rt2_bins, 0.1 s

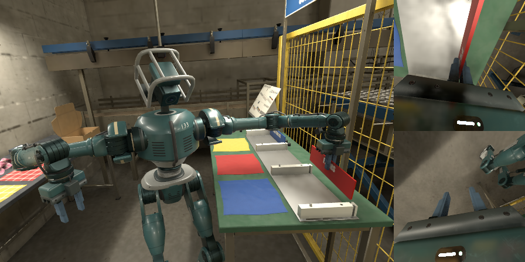R 299 -373 156, -1 0 -100, -75 66 1, 46. L 388 607 115, -6 2 -100, 36 93 0, 4. Base. Camera 930 -161 559, -90 31 -30, 34 94 -7

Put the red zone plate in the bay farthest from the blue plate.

0 128 128 128 128 128 128 149 128 128 127 128 128 128 254 128 128 128
